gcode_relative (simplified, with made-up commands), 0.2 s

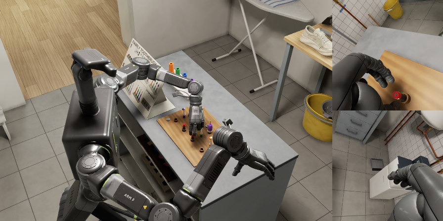R 559 -235 389, 0 0 -100, 100 0 0, 96, tips 15 -12 123, 21 106 124, 4 106 125, -13 107 122, -28 104 102. L 409 275 85, 0 0 -100, 6 100 0, 32, tips 15 -24 124, 24 -70 125, 7 -70 126, -10 -40 66, -21 -39 60. Base. Camera 255 -985 1398, 1 73 -68, 100 -4 -3

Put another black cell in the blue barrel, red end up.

T2 G91 G1 X0.1 Y0.0 Z-1.0
